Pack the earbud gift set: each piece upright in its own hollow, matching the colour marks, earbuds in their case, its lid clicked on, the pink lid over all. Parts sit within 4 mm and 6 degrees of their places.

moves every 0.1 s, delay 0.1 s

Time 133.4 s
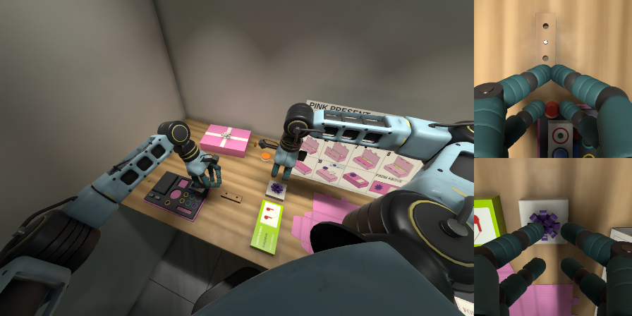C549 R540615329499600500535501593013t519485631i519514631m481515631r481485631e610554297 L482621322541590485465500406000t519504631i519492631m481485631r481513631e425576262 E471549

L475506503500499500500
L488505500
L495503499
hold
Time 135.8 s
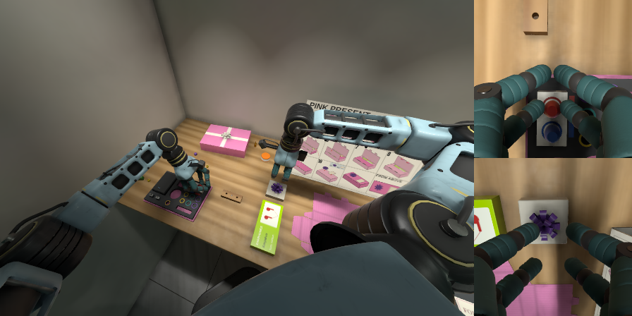C549 R541615329499600500535501593023t519481631i519519631m481519631r481481631e610554297 L470629323541590485465500406005t519510631i519489631m481484631r481515631e421578259 E471549

Li500496500
R500495499500501499500 L500498499
R501488498500503499500 L500494499t500499500
R507474497500506499500 L496484494
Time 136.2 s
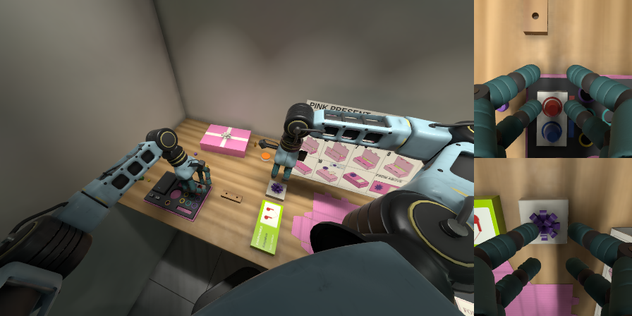C549 R541615329499600500536500593024t519480631i519520631m481520631r481480631e610554297 L470629323541590485465500406022t519519631i519481631m481482631r481518631e421578259 E471549

R517459495500510499500 L488469486501500502500
R532451492500515499500e515505472 L475463474502500504500
R548452488499519499500e519511460 L460467460502500506500
R561459485499523498500e519517452 L450478449502500507500
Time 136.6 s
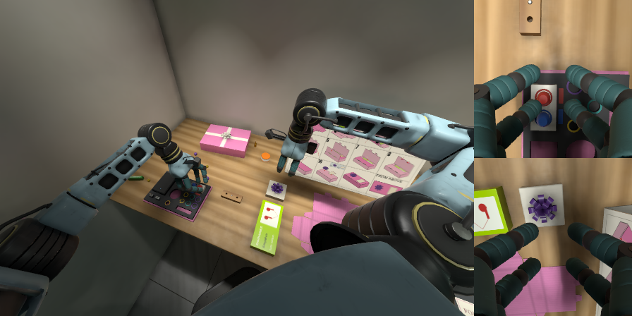C549 R546603328500600500545500589024t519480631i519520631m481520631r481480631e613554292 L467620320539591486466501406020t519518630i519481631m481481631r481519631e415576257 E471549

R569468483498526498500e518509443 L444488443502500508500
R573477483498529497500e514497440 L443494441502501509500
R575483483497530497500e511482437 L443498441502501510500
R576488483497532497500e504471436 L443499440503501511500
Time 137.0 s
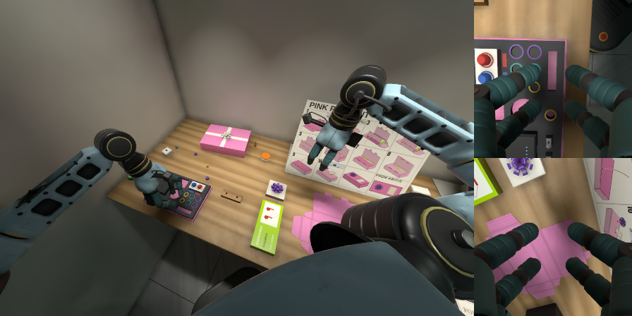C549 R568591324500600499569501572024t519480631i519520631m481520631r481480631e620558272 L449615302531595490466501406020t519518630i519481631m481481631r481519631e397575241 E471549

R576490484497533497500e499462440 L443500440503500512500
R577493484497534497500e494461448 L442500440503500512500
R577495485498535497500 L442500441502500511500
R577497485498536497500 L442500441502500511500
